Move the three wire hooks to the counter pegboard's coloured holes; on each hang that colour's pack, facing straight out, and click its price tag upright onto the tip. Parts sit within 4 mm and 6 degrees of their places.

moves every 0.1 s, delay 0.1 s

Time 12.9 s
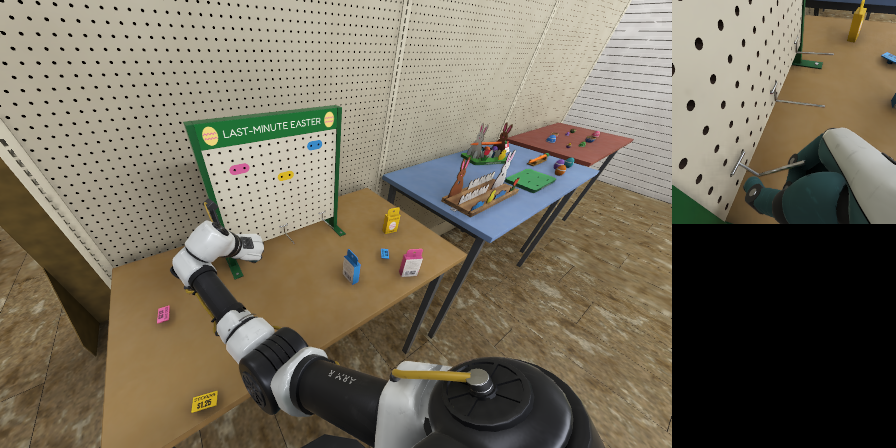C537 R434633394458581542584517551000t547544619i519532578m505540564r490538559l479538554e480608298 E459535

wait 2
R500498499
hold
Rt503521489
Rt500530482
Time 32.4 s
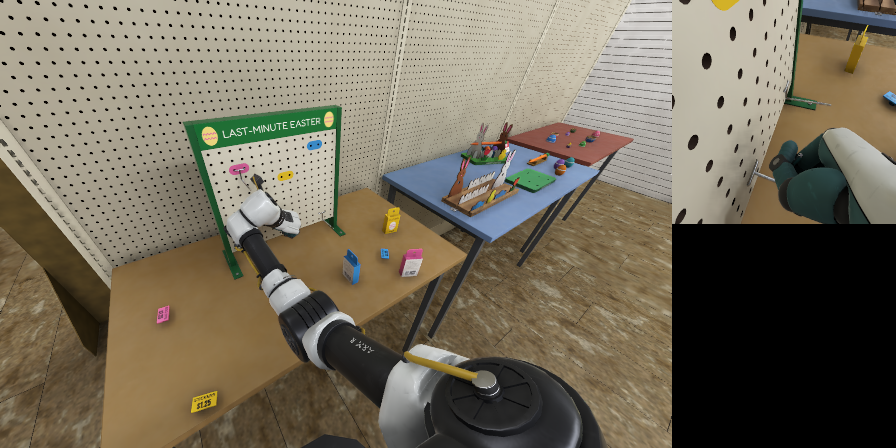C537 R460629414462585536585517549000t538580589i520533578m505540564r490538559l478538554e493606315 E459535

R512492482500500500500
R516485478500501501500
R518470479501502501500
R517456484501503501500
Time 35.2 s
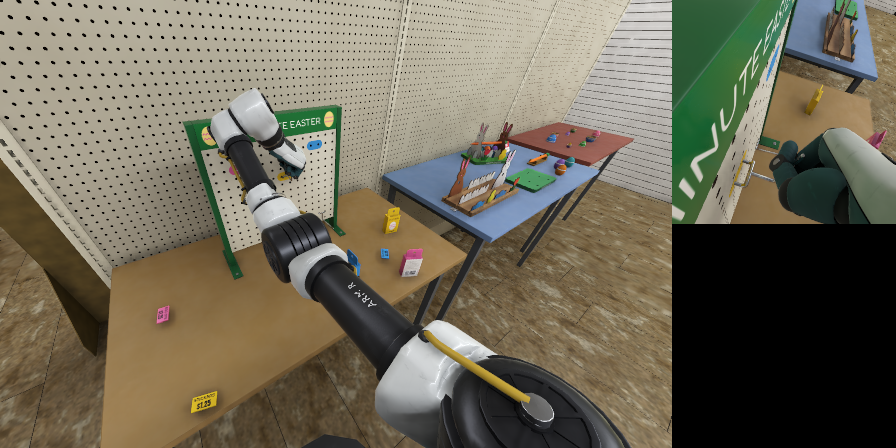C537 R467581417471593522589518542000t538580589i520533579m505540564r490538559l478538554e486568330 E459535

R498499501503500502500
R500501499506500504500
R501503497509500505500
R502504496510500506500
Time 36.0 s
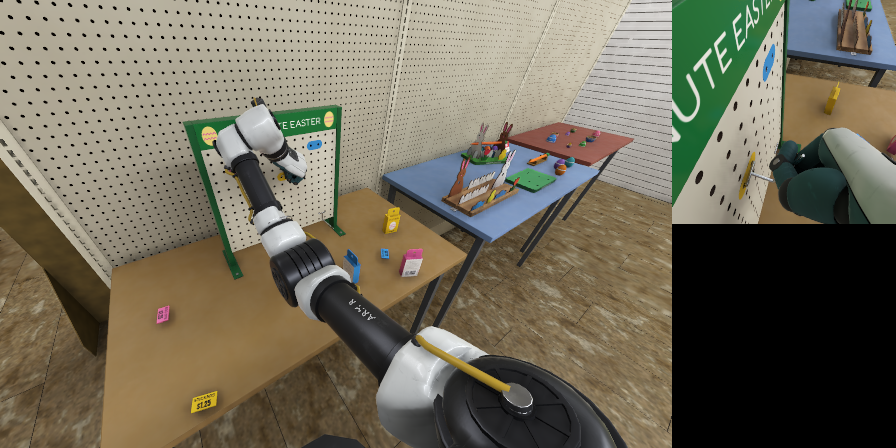C537 R466583418460583539587520545000t538580589i520533579m505540564r490538559l478538554e490586326 E459535

R501503497508500505500
hold
hold
hold
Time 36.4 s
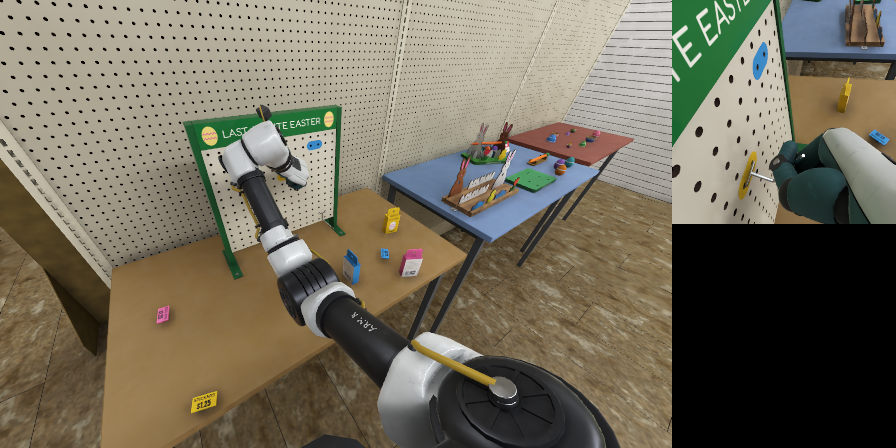C537 R466585418455576547585521547000t538580589i520533579m505540564r490538559l478538554e491592324 E459535

R500498498t505493508
hold
Rt504493508
Rt504492508
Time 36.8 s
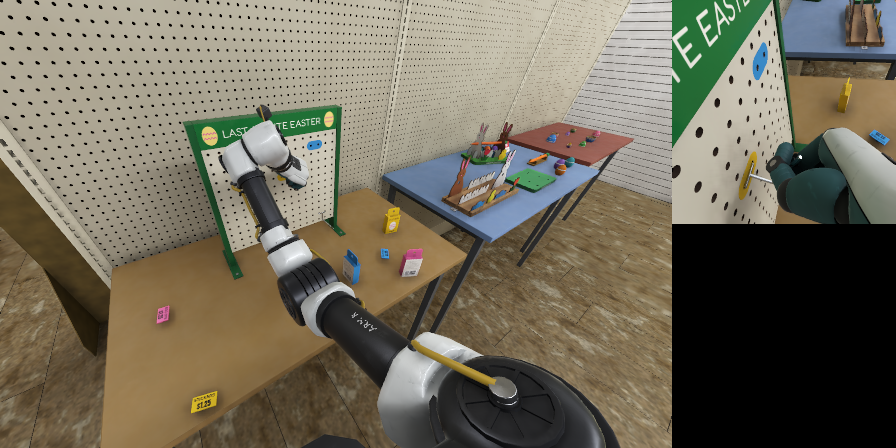C537 R466585418455576546585521547000t542575595i519533578m505540564r490538559l478538554e491592324 E459535

Rt503492508
Rt503491508i500499500
Rt502491508
Rt502490507
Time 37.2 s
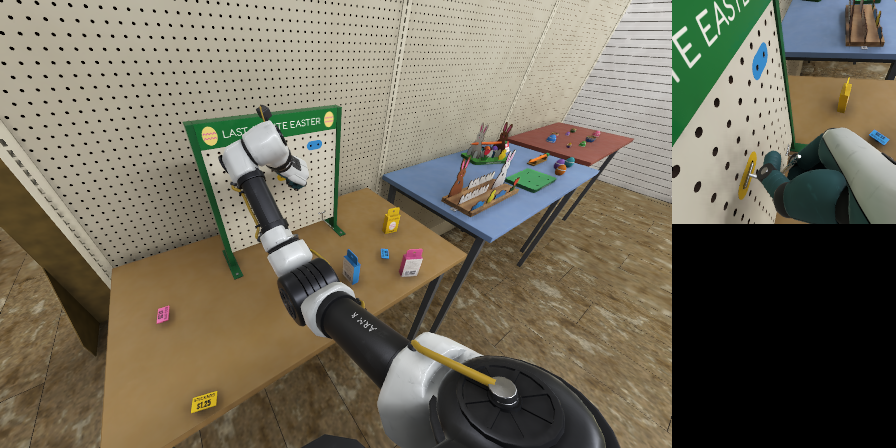C537 R466585418455576546586521547000t546566604i519533578m505540564r490538559l478538554e491592324 E459535

Rt502490507
Rt502489506
Rt502489506
Rt502489505
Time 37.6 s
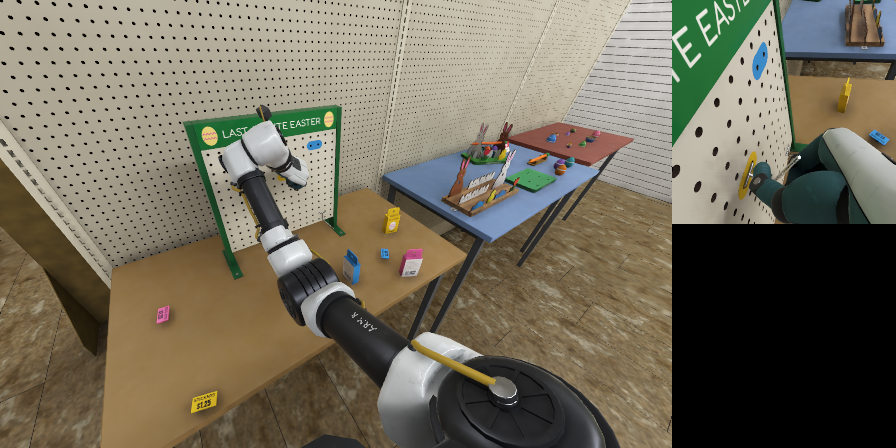C537 R466585418455576546586521547000t548553612i519532578m505540564r490538559l478538554e491592324 E459535

Rt502490504
R501503498501500500500t502490504
R503511497503499501500t502493503
R504517496504499501500
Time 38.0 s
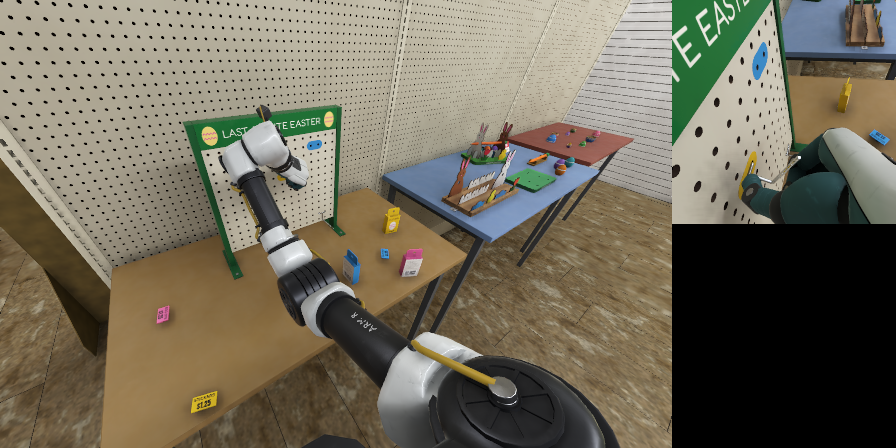C537 R466586418455576547585521548000t551541618i519532578m505540564r490538559l478538554e492594324 E459535

R504519494504499501500t501498501
R503519494504498500500
R502519495504498500500t500500501
R501517497504498500500t498502501
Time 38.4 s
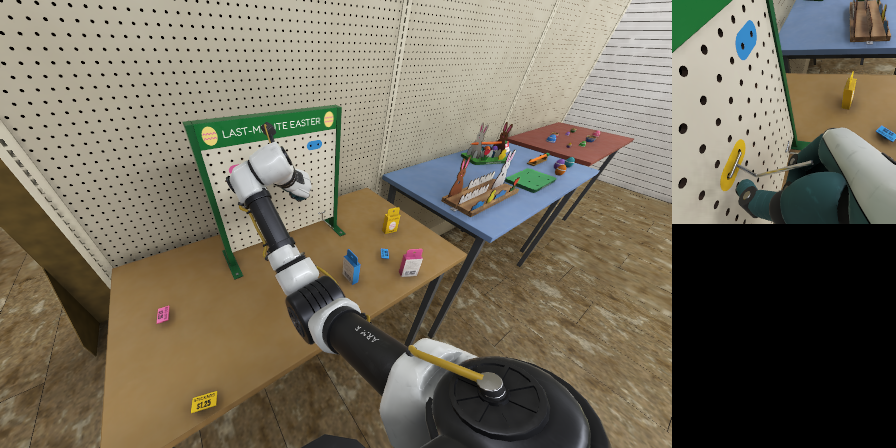C537 R468594416453573550584519551000t552538619i519532578m505540564r490538559l478538554e496603319 E459535

R500514498503499501500t497504500
R500512499t496503500
R501510498501500500500
R504508493t498502500
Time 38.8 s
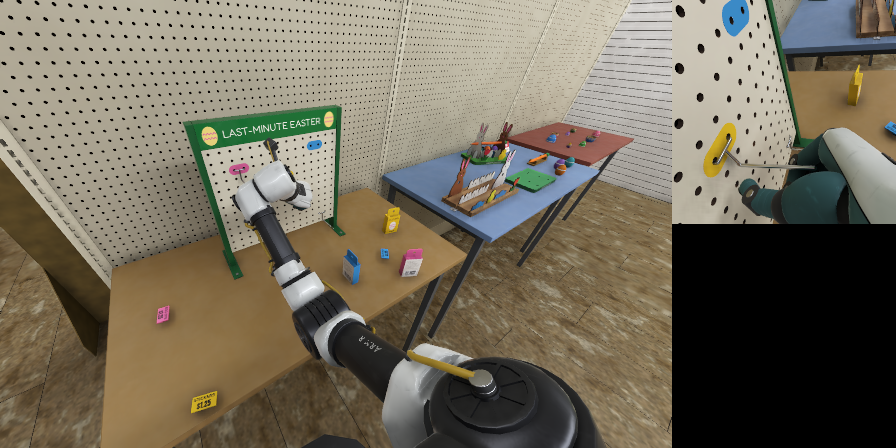C537 R468601416452571552583518552000t548541620i519532578m505540564r490538559l478538554e498608317 E459535

R508504485500499499500t499502499
R512501480499499499500
R513499479498500499500
R510499484t499502499
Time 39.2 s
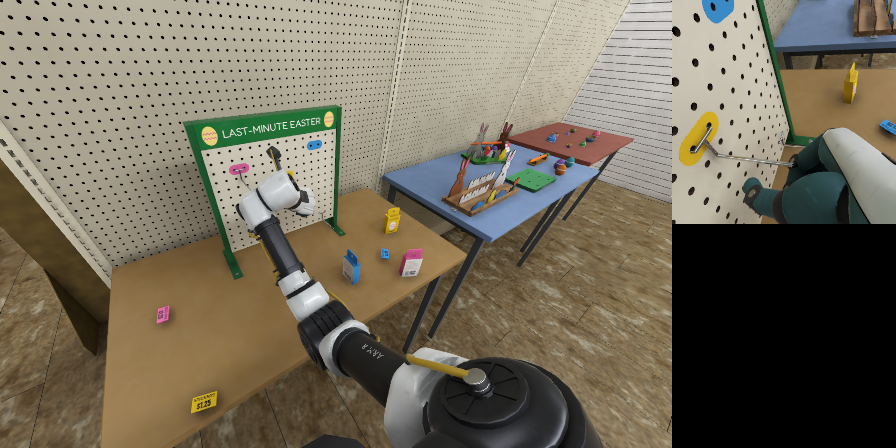C537 R472603411452572551583517553000t547543619i519532578m505540564r490538559l478538554e502613314 E459535

R504498491499500499500
hold
R499498499
hold
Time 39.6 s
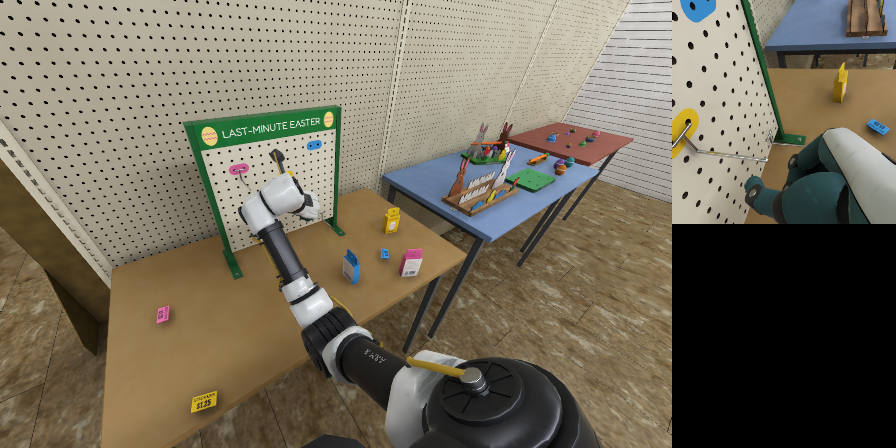C537 R473603408453573550583517553000t546545618i519532578m505540564r490538559l478538554e502614313 E459535

R502499500
R511509506
R521521513499500500500
R529534518498500499500t500501500
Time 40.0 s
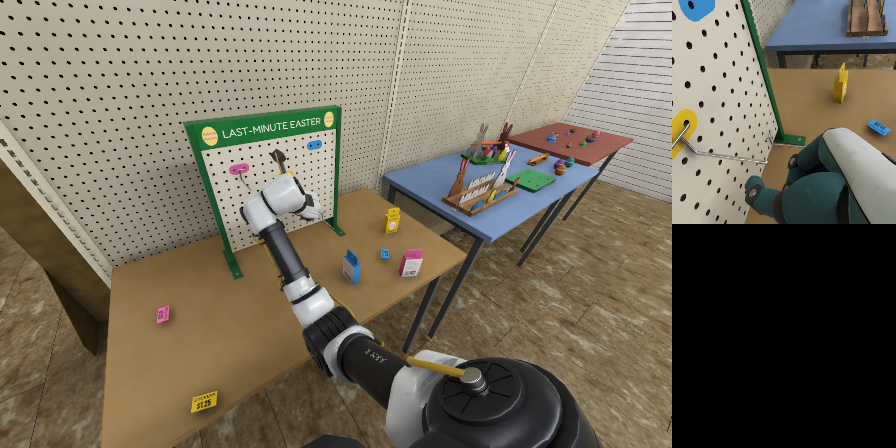C537 R476606410453573550583517553000t546545618i519532578m505540564r490538559l478538554e508615314 E459535

R531540520
R530546519499500499500
R527547517
R524547515499500499500
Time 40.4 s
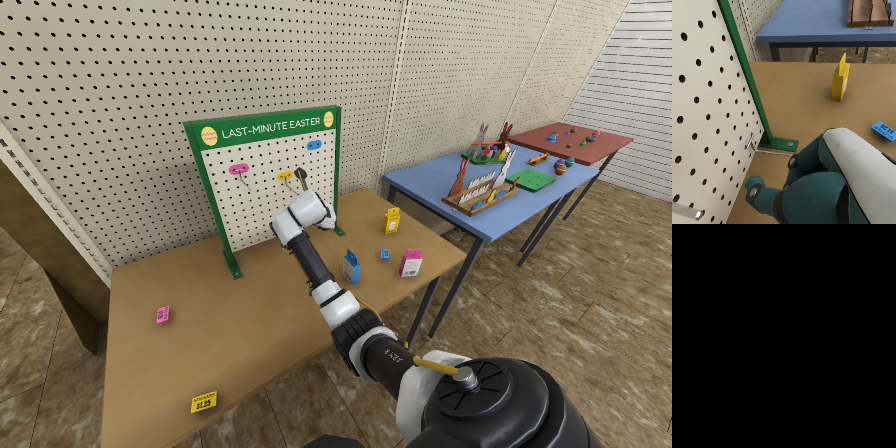C537 R488624418454575548583518552000t546546618i519532578m505540564r490538559l478538554e521619314 E459535

R523548514
R520545512
R516540511
R507527514500500500500
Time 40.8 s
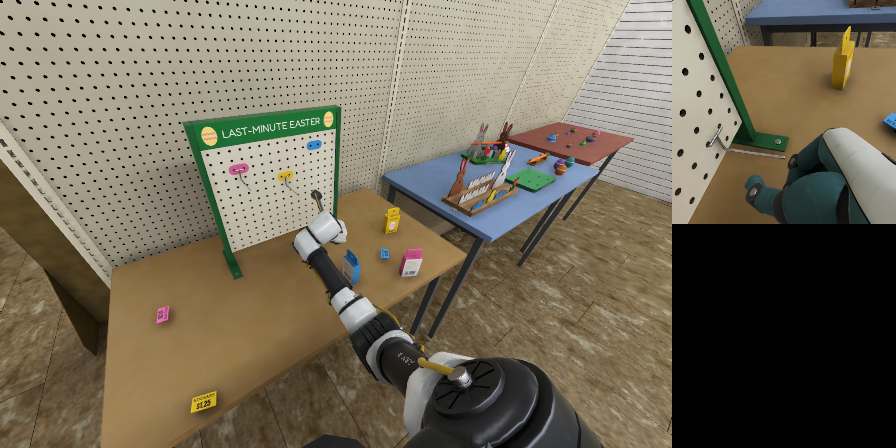C537 R497644424455575547584518552000t546546618i519532578m505540564r490538559l478538554e527620314 E459535

R497514517t500499500
R490502518
R488497516
R492491509
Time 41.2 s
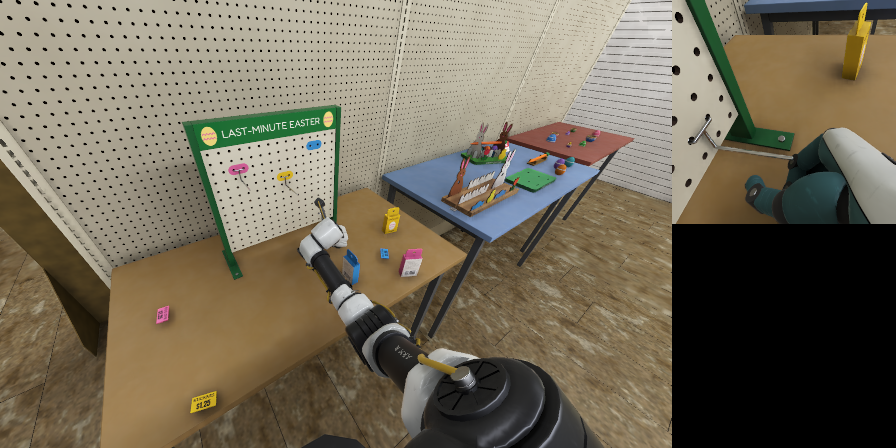C537 R496650431454575547583518552000t546545618i519532578m505540564r490538559l478538554e521615319 E459535

R497487502501501501500t500501500
R501483498502501501500
R501481498503500501500
R500479499504500502500
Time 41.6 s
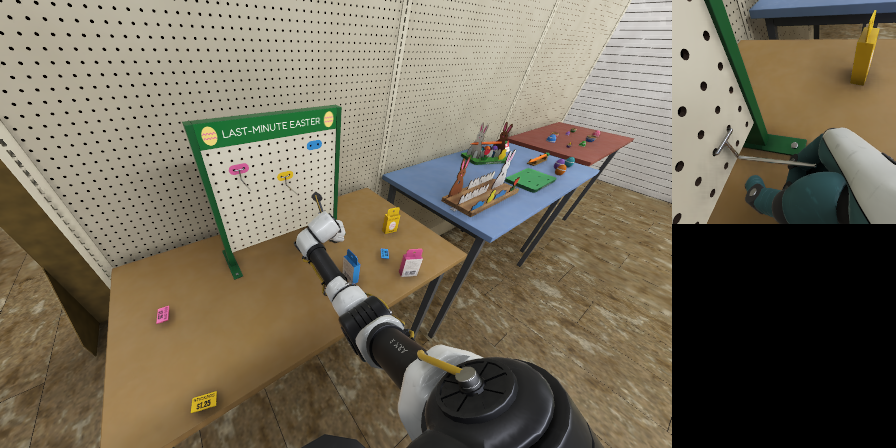C537 R495645433454574549584518552000t546545618i519532578m505540564r490538559l478538554e521614319 E459535

R499478500504500503500
R498479501504500503500
R498480502504500502500
R498486502t500499500
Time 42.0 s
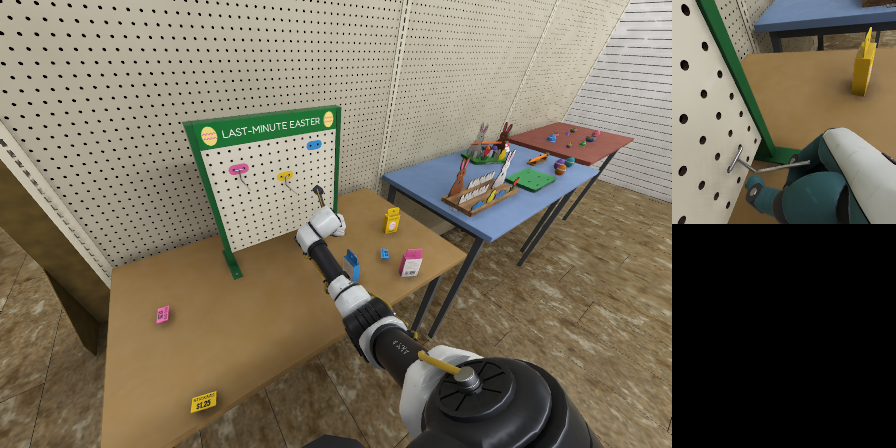C537 R494637434452570553583518553000t546545618i519532578m505540564r490538559l478538554e522615320 E459535

R499492500
hold
hold
Rt500501500
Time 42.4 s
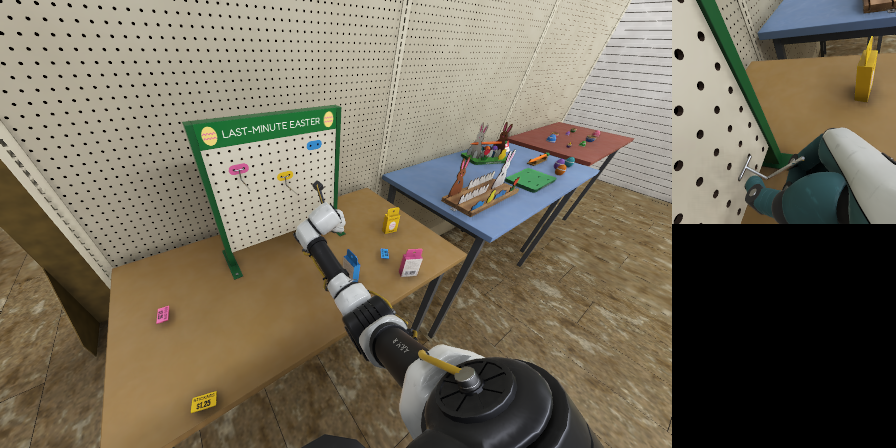C537 R494635434451569554583517553000t546545618i519532578m505540564r490538559l478538554e522614320 E459535

Rt503520490
Rt500530482
hold
Rt498516487
